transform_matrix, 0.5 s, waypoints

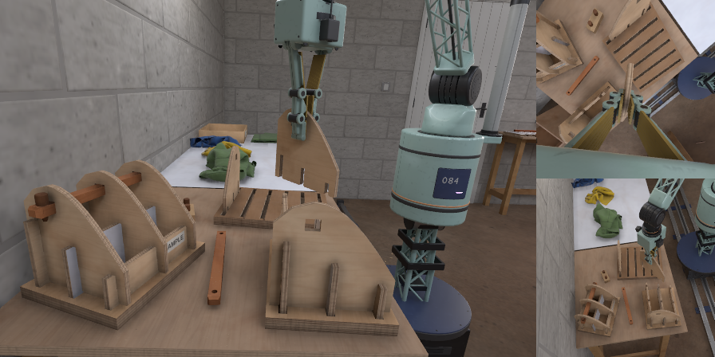R 562 -632 253, -1 0 -100, -61 79 1, 8. Camera 1235 -729 338, -96 4 -28, 3 100 4
matrix: -0.792 -0.611 -0.013 0.562 -0.611 0.792 0.000 -0.632 0.010 0.008 -1.000 0.253; gripper: 0.008

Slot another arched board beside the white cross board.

matrix: -0.313 -0.950 -0.003 0.690 -0.950 0.313 0.001 -0.624 0.000 0.004 -1.000 0.282; gripper: 0.000
